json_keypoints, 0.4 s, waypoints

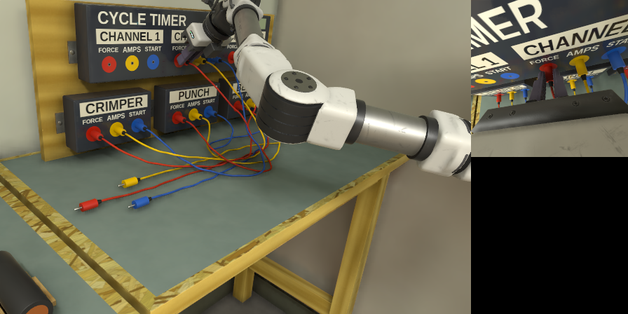R 931 -227 226, 71 -27 -65, -37 -93 -1, 15. Base. Camera 474 673 378, 29 -88 -38, -93 -35 9
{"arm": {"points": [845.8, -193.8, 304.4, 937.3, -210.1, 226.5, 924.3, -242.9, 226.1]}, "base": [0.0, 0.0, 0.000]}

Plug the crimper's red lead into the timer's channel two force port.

{"arm": {"points": [844.4, -194.1, 305.3, 940.8, -198.1, 227.6, 917.8, -255.9, 226.9]}, "base": [0.2, -0.1, 0.000]}
